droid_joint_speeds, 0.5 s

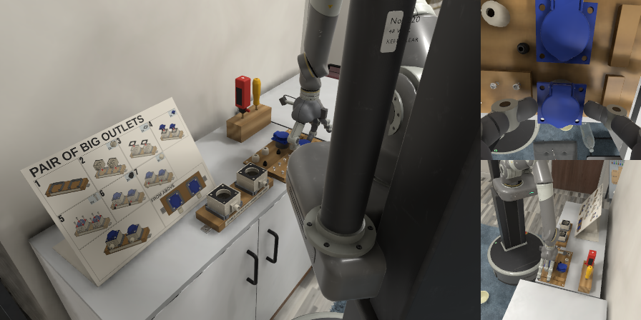R joints -5 51 -6 102 6 30 27, 611 27 44, 0 0 -100, 71 -71 0, 55, tips 0 -40 164, 30 124 157, 0 38 166, -30 125 157. Torso joints 780. Base. Camera -335 336 674, 81 -8 -58, -10 -99 -1

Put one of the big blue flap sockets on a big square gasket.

[0.00, 0.01, 0.00, -0.01, 0.00, -0.01, 0.00, 0.75, 0.000, 0.008, -0.003, 0.000, -0.012, 0.010, 0.000, -0.011, -0.002, 0.000, -0.014, 0.012, 0.000, 0.000, 0.000, 0.000]
